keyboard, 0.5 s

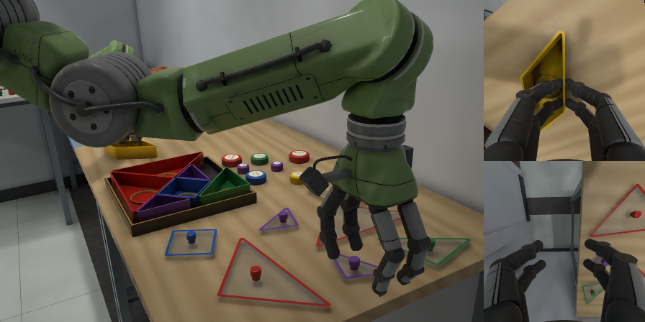R 134 308 444, 0 100 0, -46 0 89, 64, tips 18 -40 147, 18 40 147, -18 40 147, -18 -40 147. L -356 408 1257, 0 100 0, 7 0 100, 0, tips 18 7 148, 18 -9 148, -18 -8 148, -18 9 147. Base. Camera 444, -2 36 93, 100 5 0

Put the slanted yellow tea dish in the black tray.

L> r17 x1 thumb 0 -24 -16 index 0 32 -23 middle 0 34 -24 ring 0 -33 -23
